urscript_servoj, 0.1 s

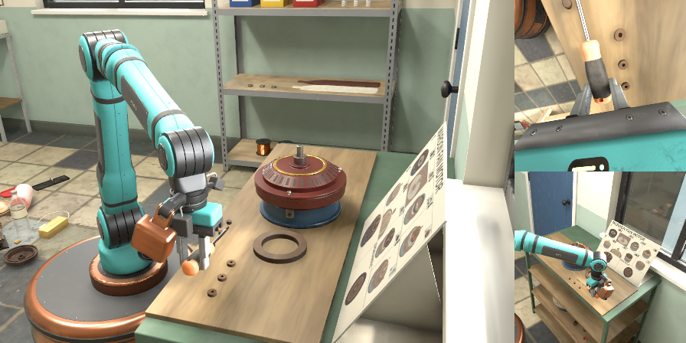R joints 49 11 93 -2 75 48, 518 -542 57, -1 -5 -100, 99 -13 0, 32. Base. Camera 832 -1323 620, -21 89 -41, 98 21 -4
servoj([0.8592, 0.1865, 1.6165, -0.0352, 1.3047, 0.8459])
rq_move(180)
set_base([0.000, 0.000, 0.0000])

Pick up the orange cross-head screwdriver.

servoj([0.7700, 0.1571, 1.5862, -0.1983, 1.2574, 0.9747])
rq_move(255)
set_base([0.000, 0.000, -0.0001])
